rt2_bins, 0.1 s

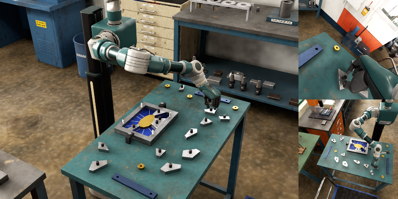R 622 -38 43, 0 0 -100, 100 2 0, 9, tips 15 30 124, 15 64 125, 7 43 74, -10 40 66, -21 39 60. Base. Camera 1051 -1426 993, -42 74 -53, 88 48 -3

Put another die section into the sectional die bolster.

0 128 129 125 128 128 128 245 128 129 128 128 126 128 128 128 128 128 128 128 128 128 128 128 128 128
